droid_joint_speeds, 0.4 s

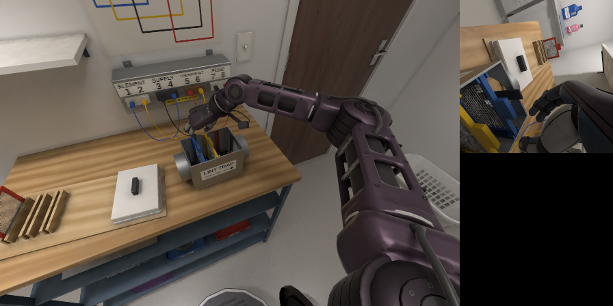R joints 86 45 -84 92 101 -48 -65, 578 -93 198, 50 4 -86, -9 100 0, 29, tips 13 18 104, 20 59 105, 4 60 105, -8 34 56, -17 33 50. Torso joints 702. Base. Camera 126 -31 573, 64 -23 -73, -34 -94 0

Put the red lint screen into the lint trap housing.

[0.17, -0.62, -0.28, -0.22, -0.75, 0.21, 1.21, 0.65, 0.000, 0.000, 0.000, 0.000, 0.000, 0.000, 0.000, 0.000, 0.000, 0.000, 0.000, 0.000, 0.000, 0.000, 0.000, -0.007, 0.000, 0.000, 0.000]
